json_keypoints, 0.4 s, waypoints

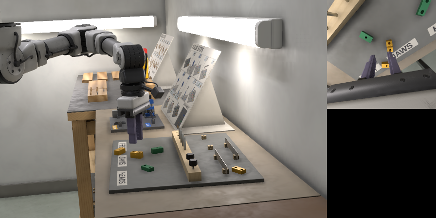R 592 -53 59, 0 0 -100, -50 -87 0, 30. Base. Camera 511 -1314 404, 12 97 -21, 99 -14 -5
{"arm": {"points": [592.0, -53.6, 179.0, 604.3, -31.8, 59.0, 579.7, -75.0, 59.0]}, "base": [0.0, 0.0, 0.000]}

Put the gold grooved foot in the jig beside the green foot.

{"arm": {"points": [589.5, -82.9, 170.6, 603.2, -61.9, 50.7, 577.0, -104.1, 50.6]}, "base": [0.0, -0.1, 0.000]}
